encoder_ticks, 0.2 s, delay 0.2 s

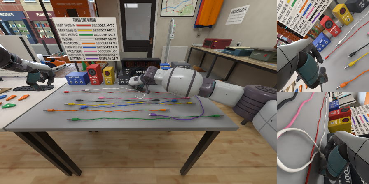R joints 119 32 -86 90 53 -40 -15, 944 13 8, 65 -12 -75, 27 96 8, 6, tips 24 40 134, 27 77 135, 9 54 92. L joints 146 83 -95 117 63 -74 32, 700 496 150, 10 26 -96, -100 1 -10, 5, tips 24 -40 133, 26 -77 135, 9 -54 93. Torso joints 276. Base. Head 0 33. Camera 268 0 395, 84 0 -55, 0 -100 0
3398,2411,1075,3077,2656,1593,1878,6,24,40,134,27,77,135,9,54,92,3708,2989,967,3385,2766,1207,2416,5,24,-40,133,26,-77,135,9,-54,93,276,0,0,2048,2048,2424

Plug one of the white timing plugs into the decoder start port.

3388,2412,1076,3080,2637,1600,1885,6,24,41,133,26,77,135,9,54,93,3708,2988,966,3384,2766,1208,2416,6,24,-39,133,27,-77,136,9,-54,93,277,0,0,2048,2048,2424
